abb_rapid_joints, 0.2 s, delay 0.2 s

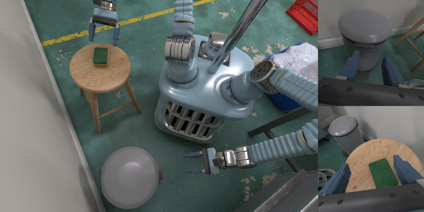R joints 4 -48 -77 119 8 58 76, 106 -541 565, 81 12 -57, 13 -99 -2, 94. L joints -4 43 1 125 106 36 6, 483 -32 430, 28 -81 -51, -95 -31 -2, 50. Torso joints 168. Camera 626 -220 1170, -44 0 -90, -27 95 13
T_ROB_R: MoveAbsJ [4.3,-47.7,-76.9,119.1,8.1,58.2,76.5], vmax, fine, tool0;
T_ROB_R: g_MoveTo 94.0;
T_ROB_L: MoveAbsJ [-3.8,43.1,0.8,125.2,106.3,35.6,5.8], vmax, fine, tool0;
T_ROB_L: g_MoveTo 50.0;
Set_torso [168.2];

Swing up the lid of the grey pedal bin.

T_ROB_R: MoveAbsJ [0.3,-48.9,-81.2,116.3,5.4,59.0,74.5], vmax, fine, tool0;
T_ROB_L: MoveAbsJ [-3.4,55.4,-0.8,119.3,118.9,40.0,-4.7], vmax, fine, tool0;
